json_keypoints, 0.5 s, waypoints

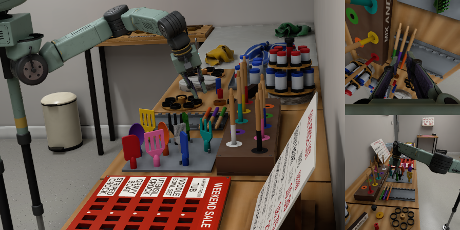R 811 -60 139, 26 26 -93, -95 -12 -30, 20. Base. Camera 948 -1878 655, -12 94 -31, 99 10 -8
{"arm": {"points": [780.1, -90.9, 250.6, 829.8, -57.2, 144.8, 792.0, -62.1, 133.0]}, "base": [0.0, 0.0, 0.000]}

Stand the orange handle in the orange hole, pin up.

{"arm": {"points": [809.4, -72.6, 175.6, 835.1, -36.7, 62.2, 795.5, -31.5, 61.9]}}
